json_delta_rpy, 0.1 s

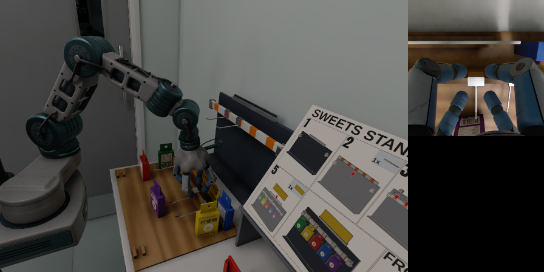R 501 -75 921, 16 -1 -99, -72 -69 -11, 44, tips 0 -32 157, 32 0 157, 0 31 157, -32 0 157. Base. Camera 223 -620 1400, 43 79 -43, 89 -45 7

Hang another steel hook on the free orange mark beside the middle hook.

{"arm": {"position": {"x": 0.4, "y": -0.2, "z": -5.3}}}
